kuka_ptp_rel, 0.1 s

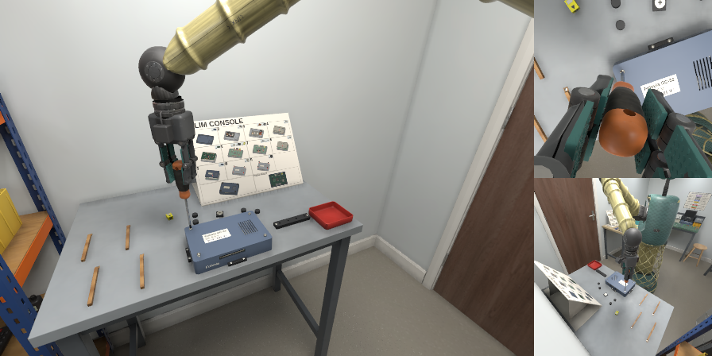R joints 126 24 36 89 128 60 100, 835 -178 216, 1 -2 -100, -88 -48 0, 31. Torso joints 665. Base. Camera 329 110 472, 57 -70 -44, -77 -63 1

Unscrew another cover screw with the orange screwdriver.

PTP_REL {A1 -0.90, A2 1.05, A3 1.83, A4 0.25, A5 -2.04, A6 0.80, A7 -10.30}
GRIP(21.6)
